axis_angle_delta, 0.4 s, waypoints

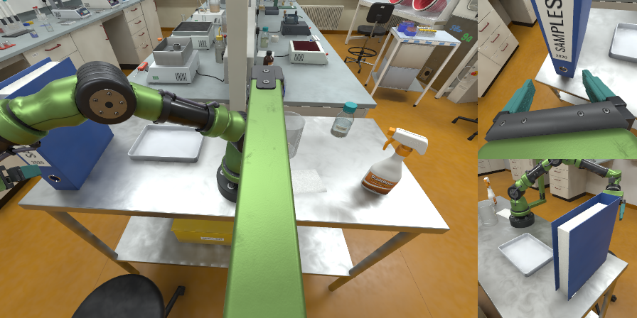R 542 161 181, 38 -69 -62, -87 -49 0, 94. Camera -15 420 548, 4 -69 -72, -100 -6 0

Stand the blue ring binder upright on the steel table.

done
